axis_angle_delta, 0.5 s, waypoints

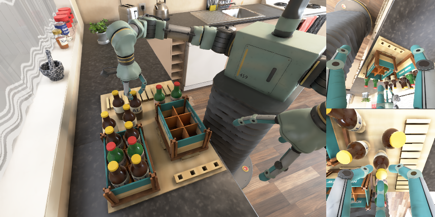R 506 -324 174, 0 0 -100, -80 -60 1, 43, tips 0 -29 147, 26 15 146, -26 15 147. L 409 164 242, 3 -34 -94, 83 53 -17, 142, tips 0 82 147, 71 -41 147, -71 -40 147. Base. Camera 743 155 607, -45 -53 -72, -75 66 -2

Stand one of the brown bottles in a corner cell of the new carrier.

right position: -0.1 0.0 -1.2; rotation: -0.28 0.20 0.94 0.4; gripper: 2.5; thumb: 0.0 1.0 0.0; index: -0.7 -0.4 0.0; middle: 0.7 -0.5 0.0
left position: 0.0 0.0 0.0; rotation: -0.33 -0.34 0.88 0.4; thumb: 0.0 0.0 0.0; index: 0.1 0.0 0.0; middle: 0.0 0.0 0.0
base: 0.0 0.0 0.0
